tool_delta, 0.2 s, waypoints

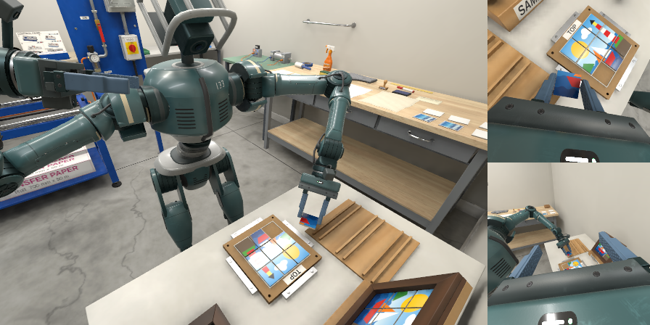R -188 115 388, 96 16 24, 28 -23 -93, 110. L 202 533 489, -29 78 -55, -89 0 46, 47. Base. Camera 603, 1 57 82, 100 -1 0

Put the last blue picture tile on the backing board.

R499500500500500500500 L507514502512500484497 B500500500
